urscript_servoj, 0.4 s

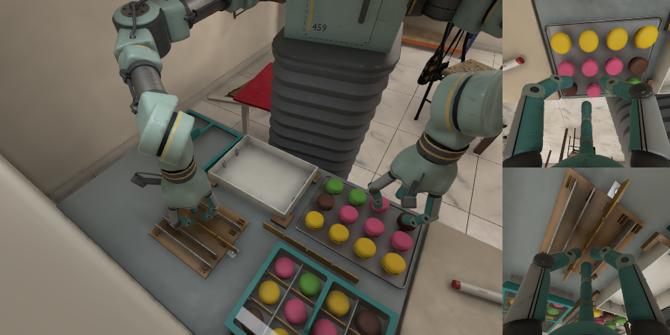R joints 84 26 -96 74 -122 96 32, 587 -160 64, 0 0 -100, -98 20 0, 17, tips 0 -17 146, 14 8 146, -14 8 147. L joints 87 49 -92 118 -127 105 -39, 436 224 119, 0 0 -100, 25 -97 0, 47, tips 0 32 147, 27 -16 147, -28 -16 147. Torso joints 464. Base. Camera 801 77 553, -60 -28 -75, -40 92 -2
servoj([1.4705, 0.4486, -1.6770, 1.2989, -2.1288, 1.6794, 0.5545]) # right
rq_move(225) # right
set_thumb([0.000, -0.017, 0.146]) # right
set_index([0.014, 0.008, 0.146]) # right
set_middle([-0.014, 0.008, 0.147]) # right
servoj([1.5189, 0.8540, -1.6097, 2.0575, -2.2192, 1.8318, -0.6846]) # left
rq_move(170) # left
set_thumb([0.000, 0.032, 0.147]) # left
set_index([0.027, -0.016, 0.147]) # left
set_middle([-0.028, -0.016, 0.147]) # left
set_torso([0.464])
set_base([0.000, 0.000, 0.0000])

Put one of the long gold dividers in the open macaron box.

servoj([1.4586, 0.4478, -1.6771, 1.2911, -2.1334, 1.6661, 0.5569]) # right
rq_move(224) # right
set_thumb([0.000, -0.017, 0.147]) # right
set_index([0.014, 0.008, 0.147]) # right
set_middle([-0.014, 0.009, 0.147]) # right
servoj([1.5202, 0.8525, -1.6092, 2.0557, -2.2179, 1.8328, -0.6855]) # left
set_index([0.028, -0.016, 0.147]) # left
set_base([0.000, 0.000, -0.0003])
